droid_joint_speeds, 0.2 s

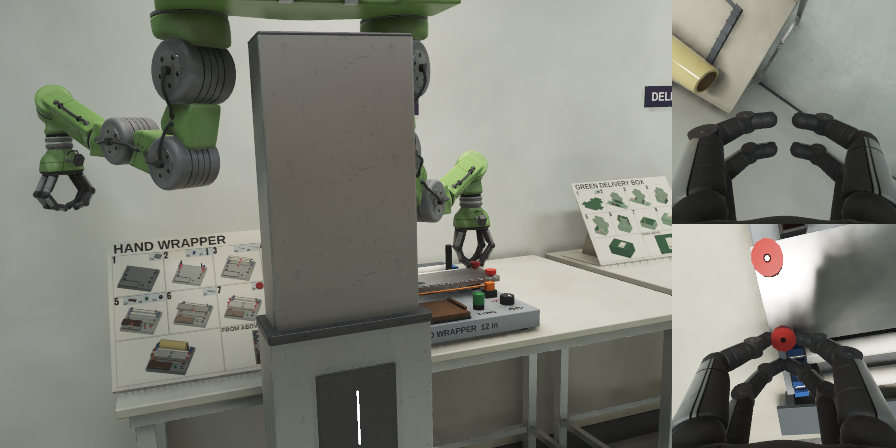R joints 53 -12 50 68 128 135 -4, 320 -517 111, -2 -1 -100, 16 99 -1, 19, tips 18 -18 145, 18 17 146, -18 5 146, -18 -5 146. L joints 35 17 76 21 117 151 26, 497 493 311, 0 0 -100, -57 82 0, 14, tips 18 15 131, 18 -15 131, -18 -15 130, -18 15 131. Torso joints 841. Base. Camera -980 281 462, 94 -30 -15, -31 -95 -4

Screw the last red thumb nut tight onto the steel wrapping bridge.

[0.07, 0.21, -0.34, 0.20, -0.12, 0.15, 1.81, 0.96, 0.000, 0.000, 0.000, 0.000, 0.000, 0.000, 0.000, 0.000, 0.000, 0.000, 0.000, 0.000, 0.00, 0.00, 0.00, 0.00, 0.00, 0.00, 0.00, 0.89, 0.000, 0.000, 0.000, 0.000, 0.000, 0.000, 0.000, 0.000, 0.000, 0.000, 0.000, 0.000, 0.000, 0.000, 0.000, 0.00]
